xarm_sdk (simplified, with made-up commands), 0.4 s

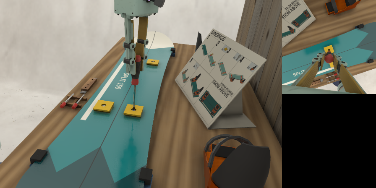R 23 -721 181, -2 -3 -100, -88 48 0, 32. Base. Camera -765 -834 483, 88 10 -46, 14 -99 7
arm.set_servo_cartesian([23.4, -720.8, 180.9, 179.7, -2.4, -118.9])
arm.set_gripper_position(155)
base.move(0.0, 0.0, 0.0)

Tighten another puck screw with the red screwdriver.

arm.set_servo_cartesian([25.9, -723.7, 179.8, 180.3, -2.0, -155.7])
arm.set_gripper_position(114)
